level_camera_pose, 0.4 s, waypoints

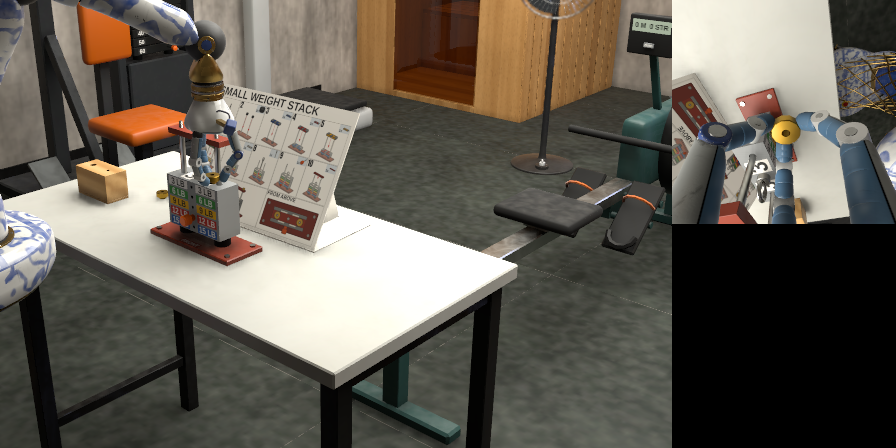R -234 571 1608, 0 100 -1, -100 0 -3, 23, tips 0 -19 147, 19 12 147, -15 9 146. Base. Camera 773, 0 39 92, 100 0 0
R441643652500600499400500497023t500500500i500500500m500500500 B500500500

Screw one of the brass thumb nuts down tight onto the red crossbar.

R440623670499600499409499459009t500516493i478486488m519489489 B500499500
